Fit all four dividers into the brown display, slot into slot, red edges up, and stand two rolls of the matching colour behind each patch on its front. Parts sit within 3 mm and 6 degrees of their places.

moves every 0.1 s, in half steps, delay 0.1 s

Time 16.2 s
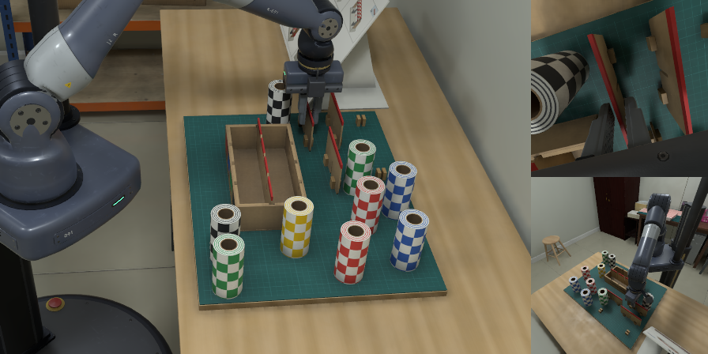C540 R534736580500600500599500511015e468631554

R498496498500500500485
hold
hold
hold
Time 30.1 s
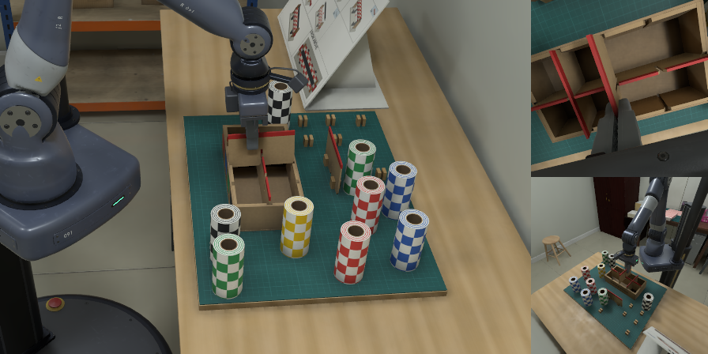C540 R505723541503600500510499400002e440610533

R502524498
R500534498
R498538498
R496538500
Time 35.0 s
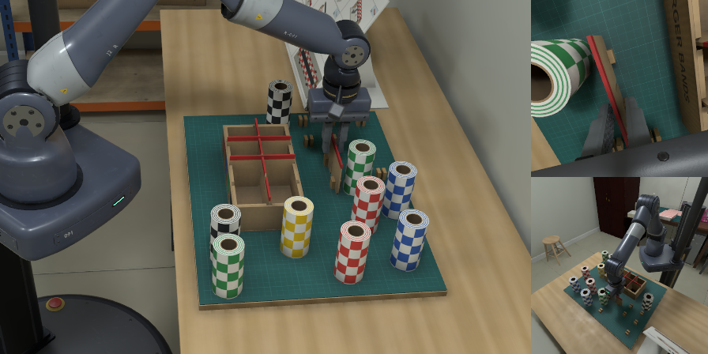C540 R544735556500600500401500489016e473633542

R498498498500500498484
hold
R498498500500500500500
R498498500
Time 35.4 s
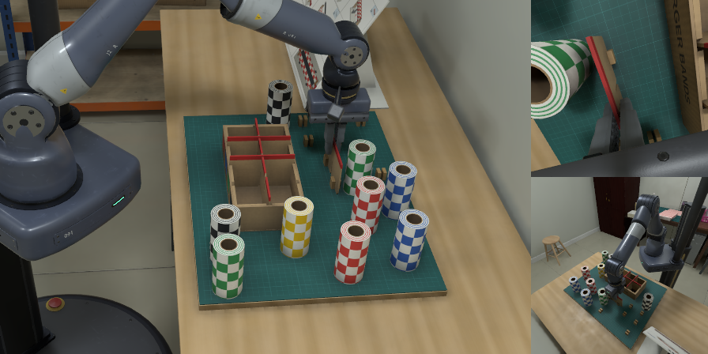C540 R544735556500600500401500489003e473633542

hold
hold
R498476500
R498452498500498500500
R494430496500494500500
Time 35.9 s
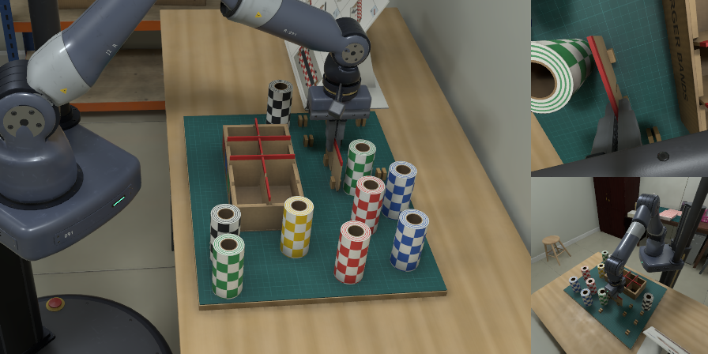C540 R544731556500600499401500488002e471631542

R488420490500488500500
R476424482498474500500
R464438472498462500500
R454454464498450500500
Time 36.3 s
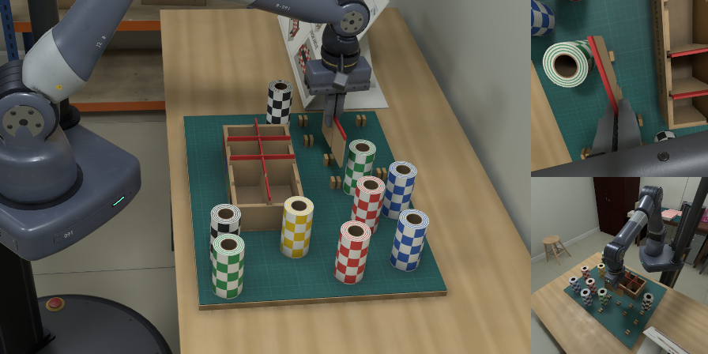C540 R540715553500600499404500471002e463623539

R446468456496438498500
R438484450496428498500
R428494442496418498500
R426502442496414496500
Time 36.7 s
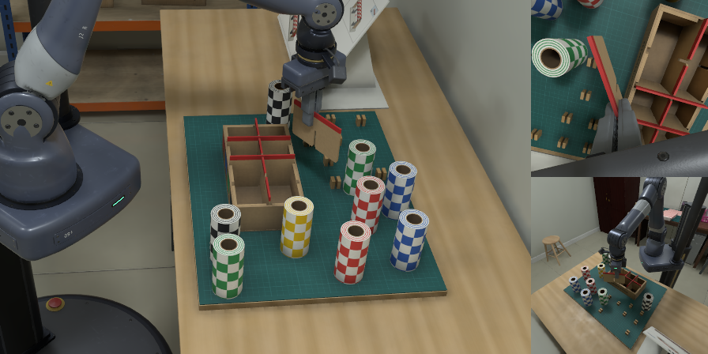C540 R527711542503600497433500426002e450615534

R426506440496412496500
R428508444496416496500
R432508448498420496500
R446506458498436498500
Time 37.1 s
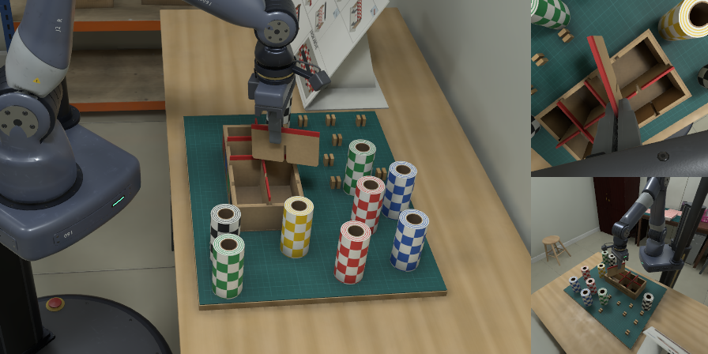C540 R511713530508600499490500401002e436609530

R464504472498458500500
R482502486500478500500
hold
hold
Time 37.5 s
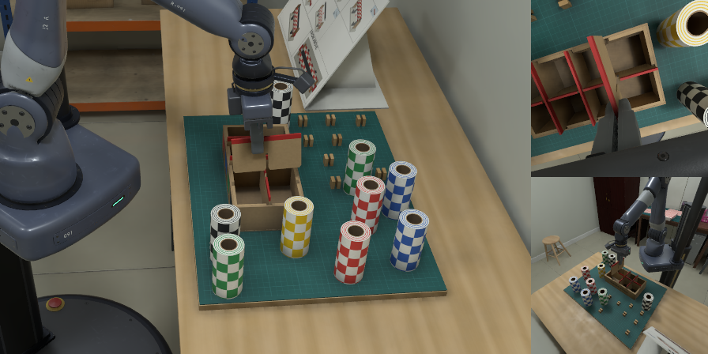C540 R506714526508600501510500401002e432607528

hold
hold
hold
R500500498
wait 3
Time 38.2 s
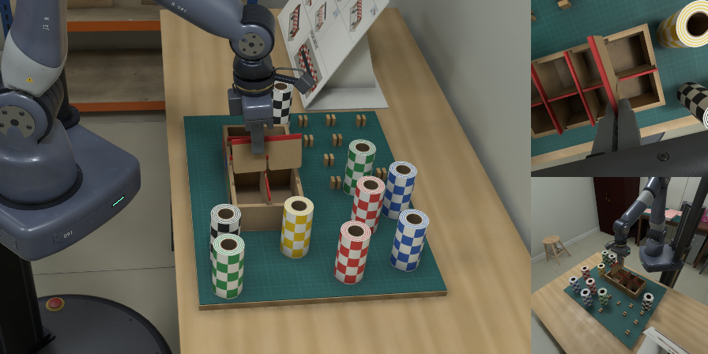C540 R507714526508600501510500400002e433608528

R498510500
R500522500
R500528498
R498528498
R498524500
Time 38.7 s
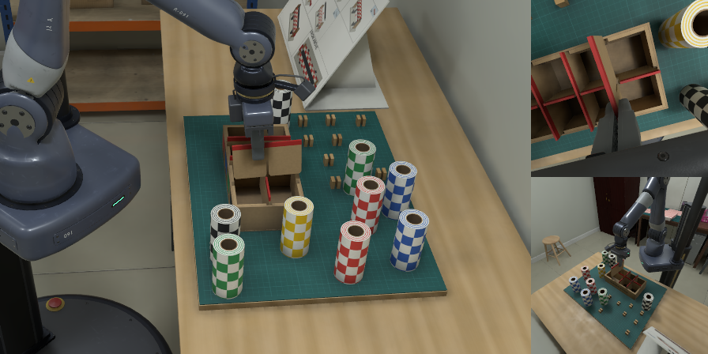C540 R507719526508600501510500400002e436609528

R498520500
R496510498
R492504498
R494502498498500504500
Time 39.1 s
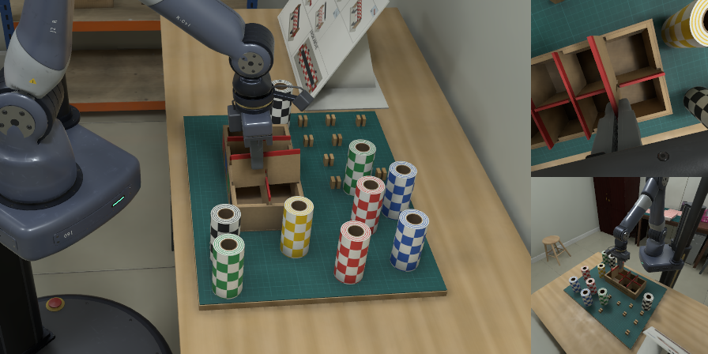C540 R507722526508600501510500400002e438609528

R498504498498500510500
R502510500500500512500
R502514500500500510500
R502522500
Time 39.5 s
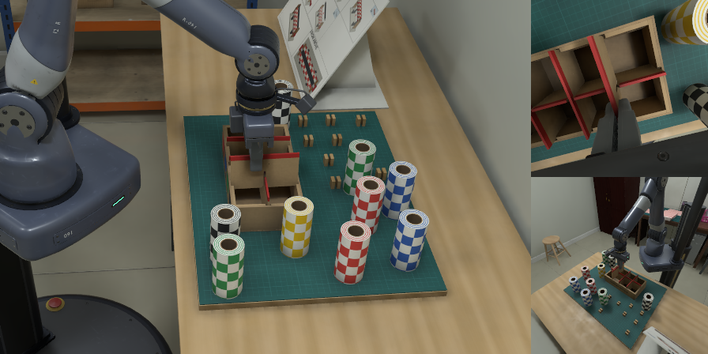C540 R507724526501600500510500400002e442611528

R500532498
R498538498
R498538498
R498532500
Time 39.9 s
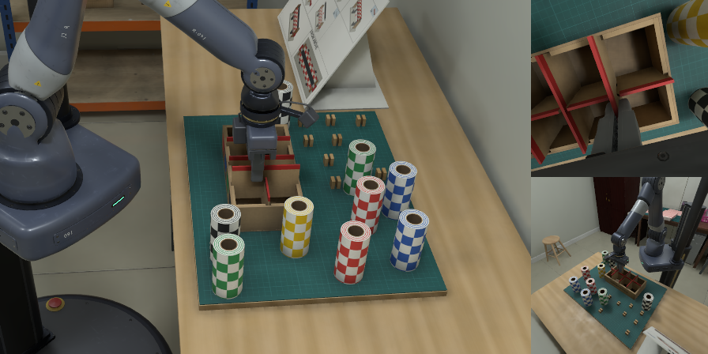C540 R507731526500600500510500401002e448614528

R498524500
hold
R498506498
hold
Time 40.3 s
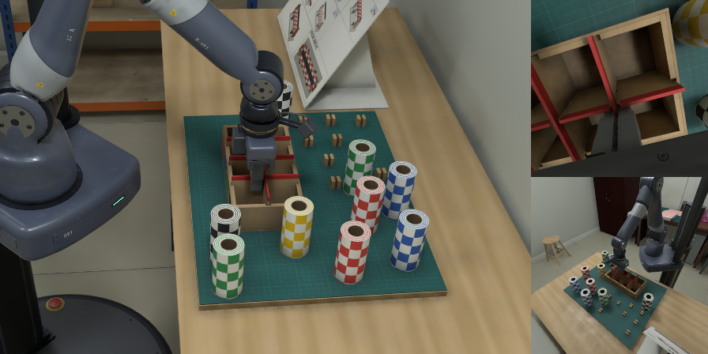C540 R507735526500600500510500401002e450614528

hold
hold
hold
R498500498
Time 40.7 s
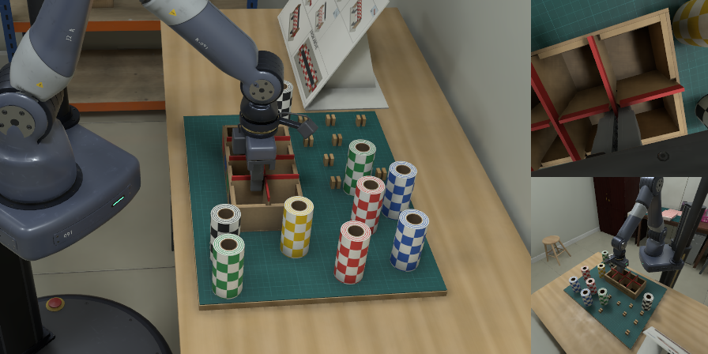C540 R507735526500600500510500401002e450614528

hold
hold
hold
hold
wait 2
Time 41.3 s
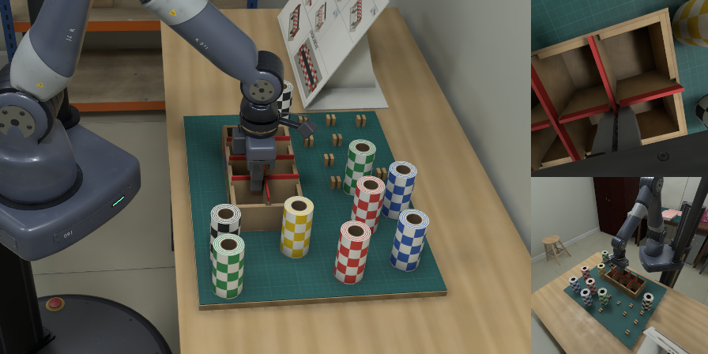C540 R507735526500600500510500400002e450614528

hold
R498500500500500500514
R498502500
R498504498
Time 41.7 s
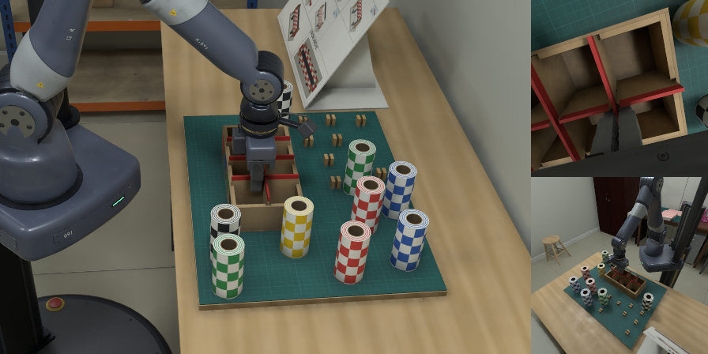C540 R507735526500600500510500400008e450614528

hold
hold
hold
R498492500500500498540
R498474500500500498540
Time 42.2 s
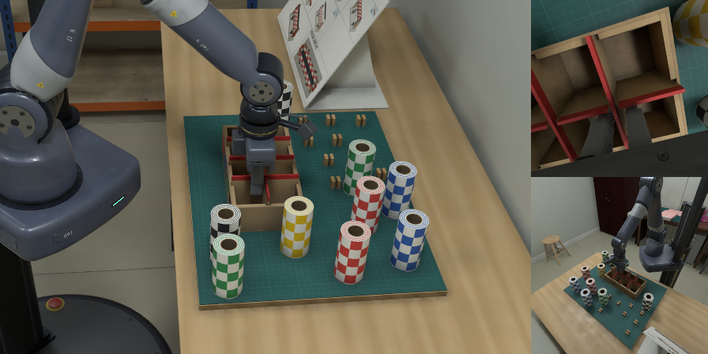C540 R507735526500600500510500400016e450614528

R498456496500502500540
R492438484500512500540
R484430464500524500532
R472442436500544500500
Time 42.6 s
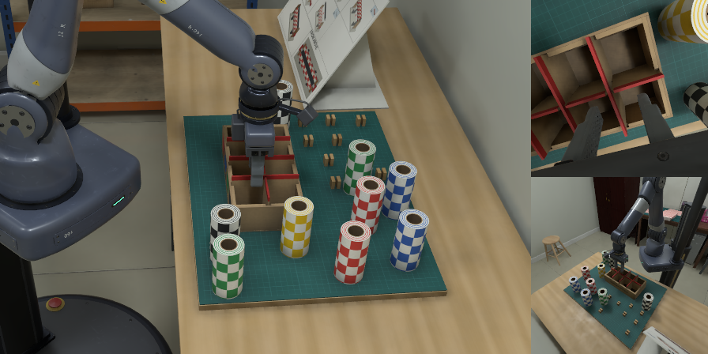C540 R505723522501600500501500400052e440610527

R462462410500562500500
R454482392500574500500
R454492390500576500500
R464496416500558502500
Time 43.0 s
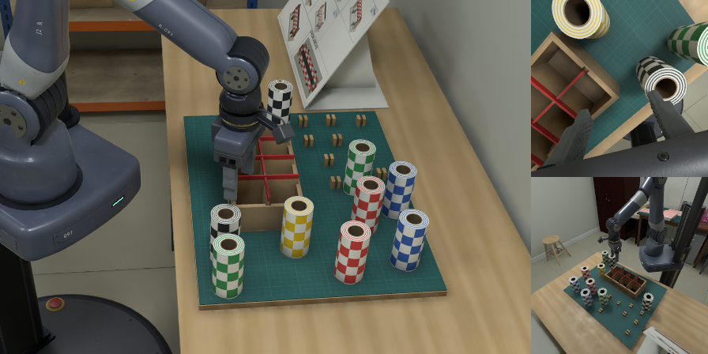C540 R497718501501600500451500413066e432608522

R476498444500538502500
R488500472498518500500
R496502490498506500500
R498500500
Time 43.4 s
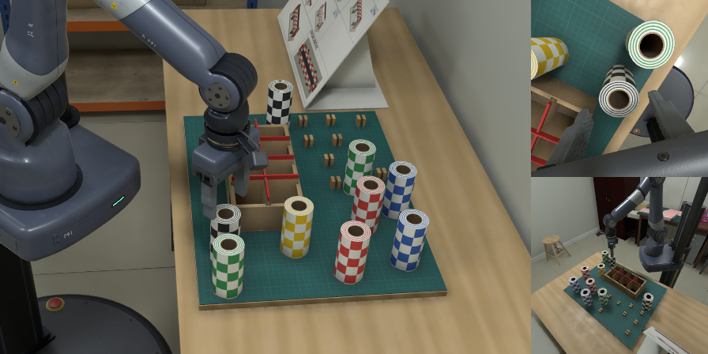C540 R493717494500600499436500423066e431608520

hold
hold
R500502500
R500514498
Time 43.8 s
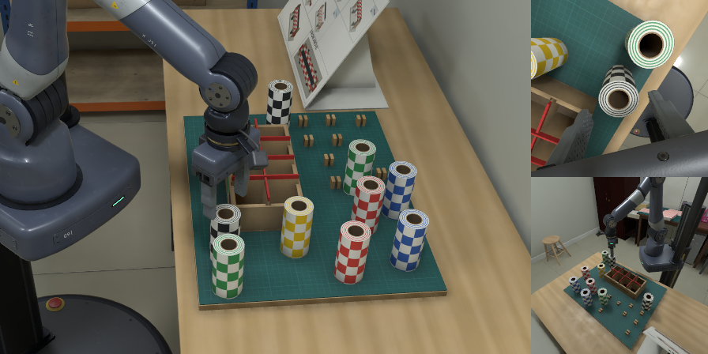C540 R493717494500600499437499423066e431608520

R502526496
R502536498
R500542500
R498534500
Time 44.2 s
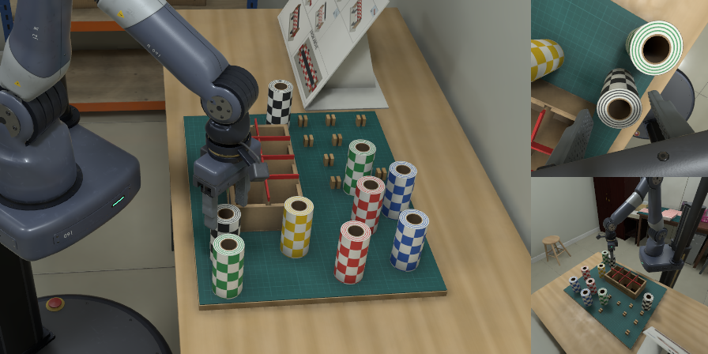C540 R494725494500600499437499423066e437610517

R498520498
hold
R498502500
R498498500500500500481
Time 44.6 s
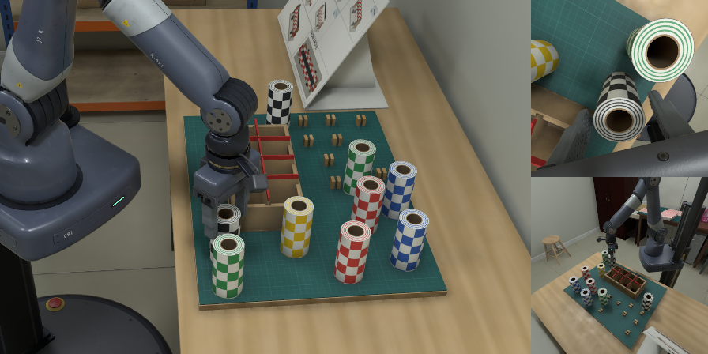C540 R494728493500600499437499423066e438610517

R498498500
hold
hold
hold
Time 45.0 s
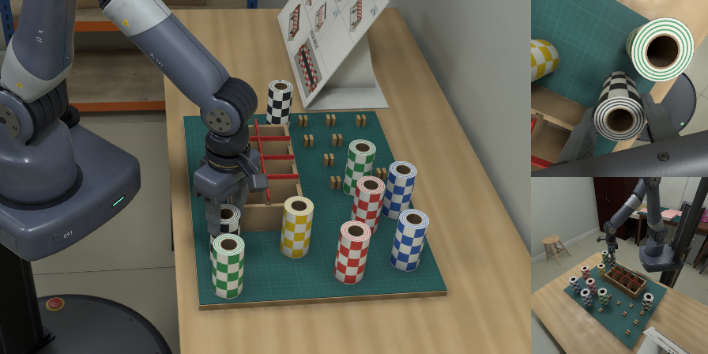C540 R494728493500600499437499423049e438610517

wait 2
R498482500
R500462502
R508440508
R516426518
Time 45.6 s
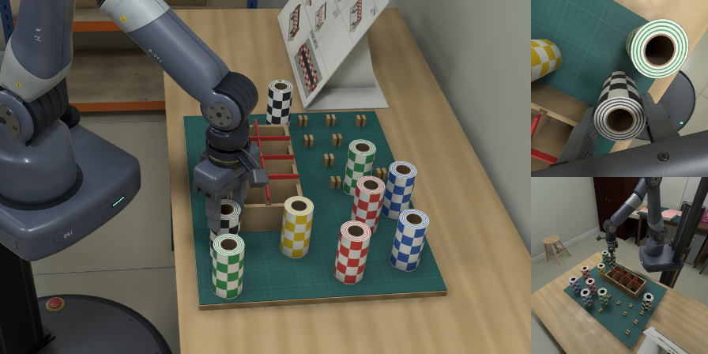C540 R494723494500600499437499423049e434609519

R530426532
R542442544
R558454560
R568464574
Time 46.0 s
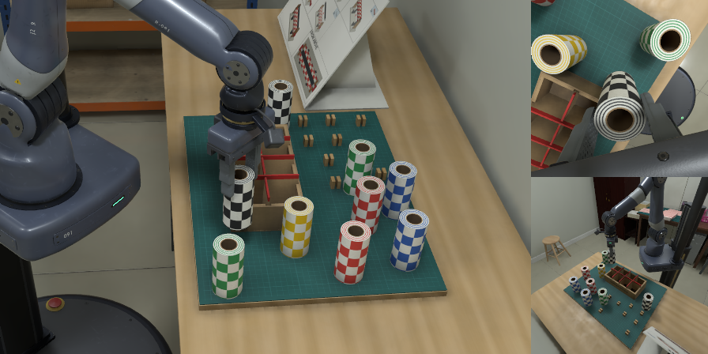C540 R500710500500600499437499423049e431608522

R570474578
R564484570
R546498550
R528508530
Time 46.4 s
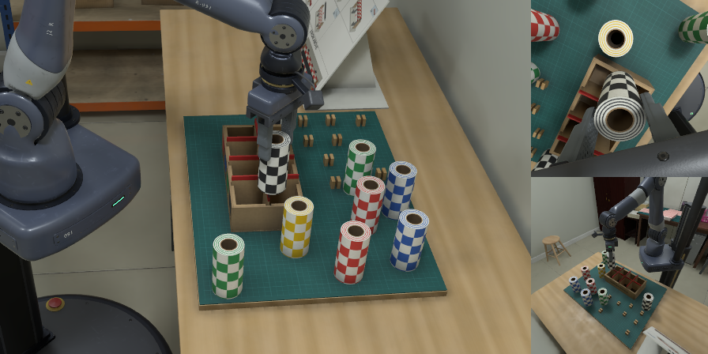C540 R517704517500600499437499423049e441611526

R512508512502500498500
hold
hold
hold
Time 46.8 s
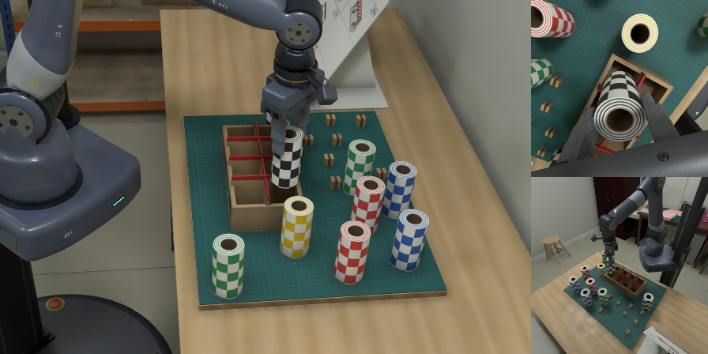C540 R519705520500600499437500423049e443611526

R496502500
R494508498
R496520498
R498532498
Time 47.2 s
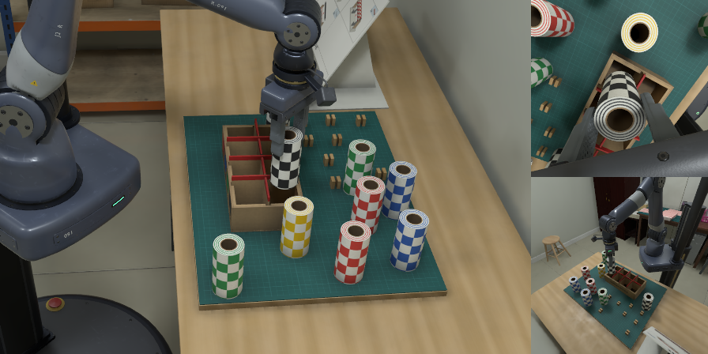C540 R519707520500600500437500423049e443611526

R498550500
R498564500
R496566498
R496558498
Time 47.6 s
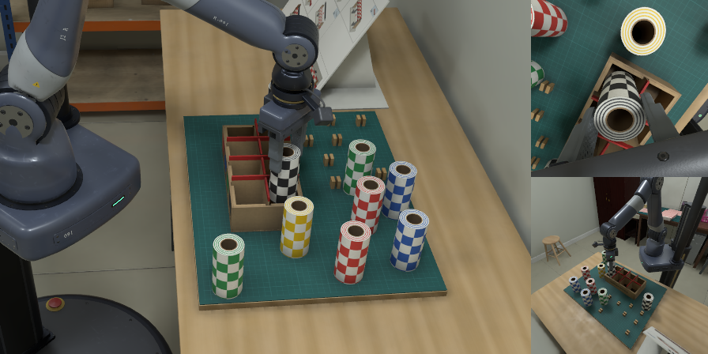C540 R519719520500600500437500423049e449614526

R498542498
R498524500
R496510500
hold
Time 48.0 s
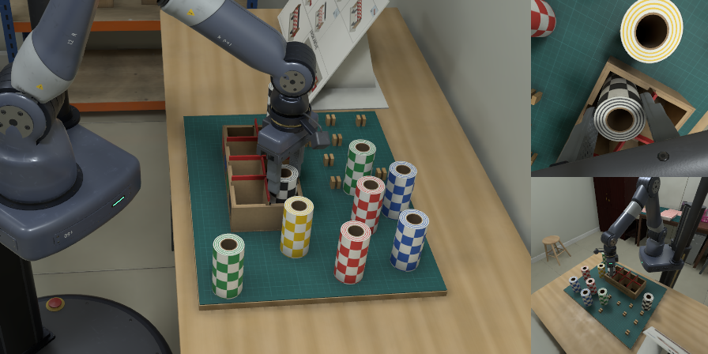C540 R519727520500600500437500423049e453616526

hold
R498498500
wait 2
R498498498
R498498498500500500517
R498500498
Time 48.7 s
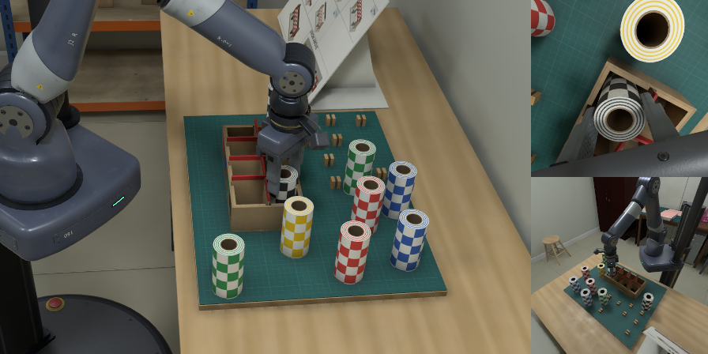C540 R519727520500600500437500423049e453616526

hold
hold
hold
R498498500
R498490500
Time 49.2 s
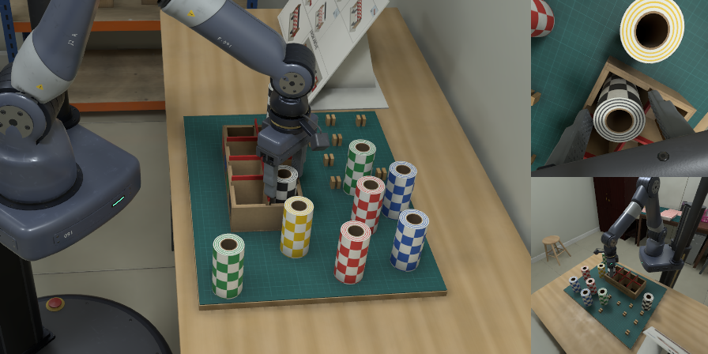C540 R519727520500600499437500423066e453616526

R498474500
R498456502
R498442508
R498440526
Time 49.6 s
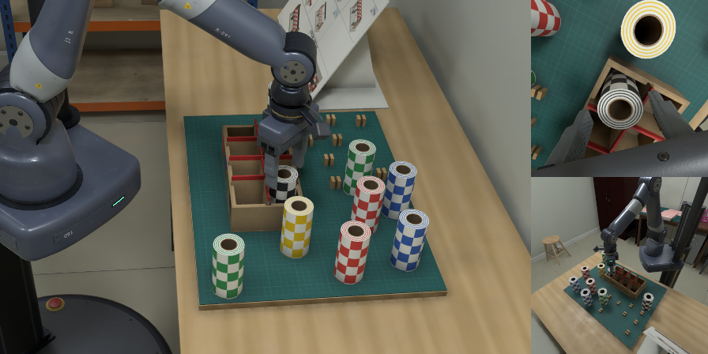C540 R519719521500600499437500423066e448614526

R498456560
R498478592
R500496614
R500506622
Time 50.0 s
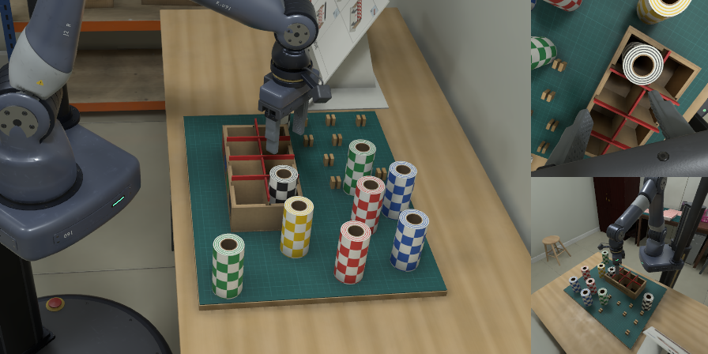C540 R519713536500600499437499423066e446612531

R498510624
R498510624
R498510624502500500500
R498512622
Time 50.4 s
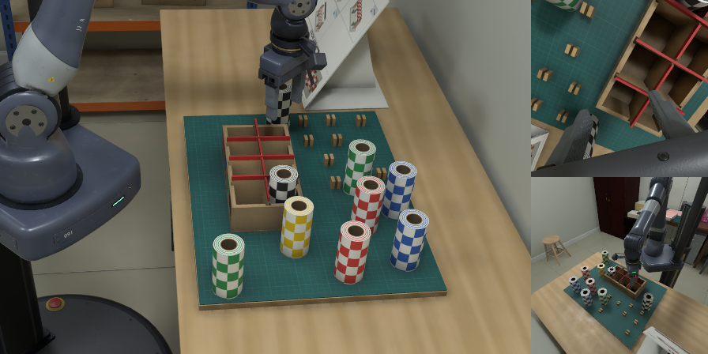C540 R519715563500600499437499423066e448614541

R500510620
R500508604
R498506574
R498504544
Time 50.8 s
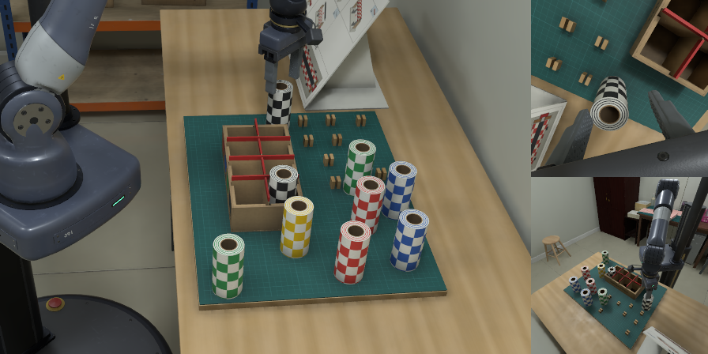C540 R519717589500600499437499423066e453620554

R500502518
hold
R498498498
hold
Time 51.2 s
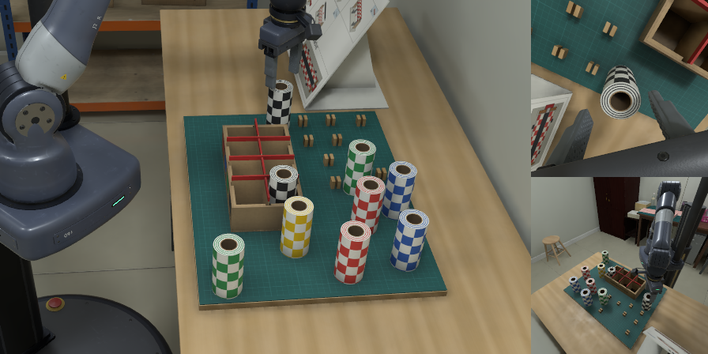C540 R520718591500600499437500423066e454621555

hold
R498512496
R498526496
R498536496
R498540498
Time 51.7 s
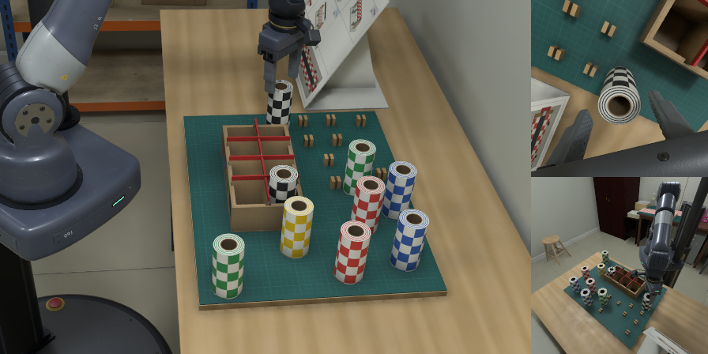C540 R519723591500600499437500423066e455622556

R500530498
R498518498
R498508498
hold
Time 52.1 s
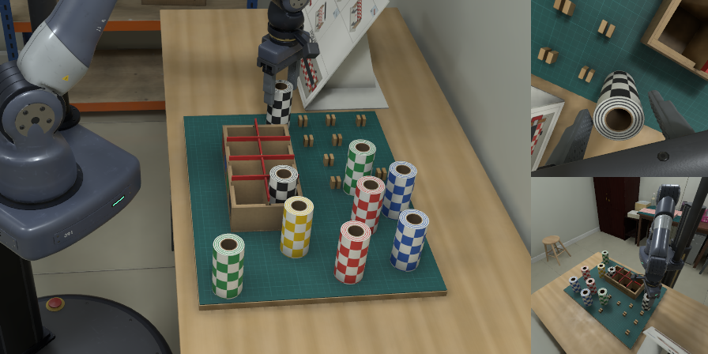C540 R519728591500600499437500423066e457623557

hold
R498498500500500500480
hold
hold
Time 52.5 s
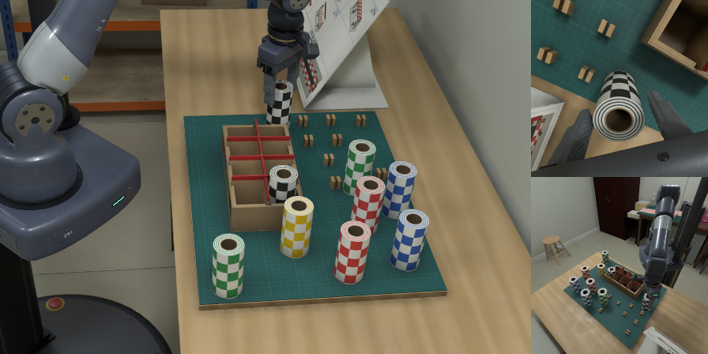C540 R519728591500600499437500423055e457624557

R500498498
hold
hold
R498498498
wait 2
R498480498
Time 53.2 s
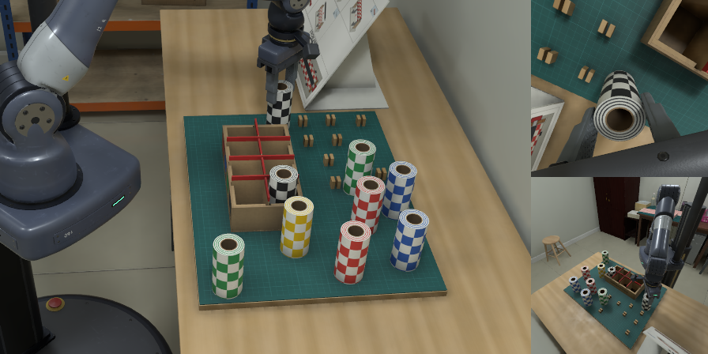C540 R519728591500600499437500423050e457624557

R498458496
R496438486
R494426472
R490422452
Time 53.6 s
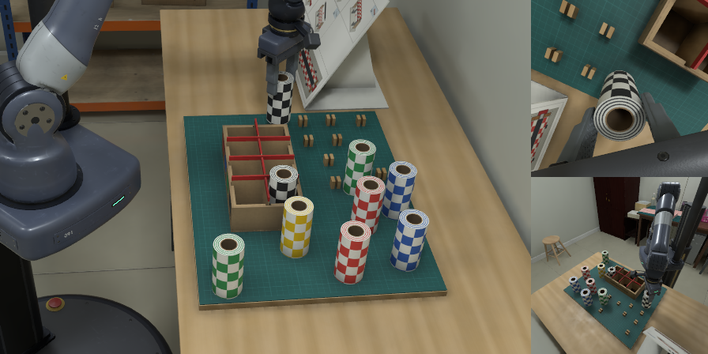C540 R519718589500600499437500423050e452619553

R484428432
R480434414
R480440402
R478446392
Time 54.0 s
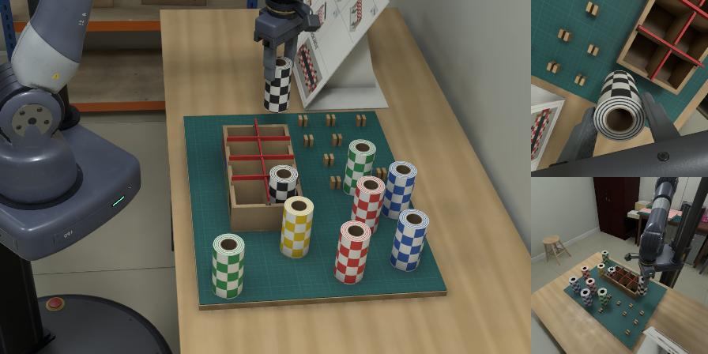C540 R516703573500600500437500423050e442612542

R476454386
R474460382
R474466380
R476476384
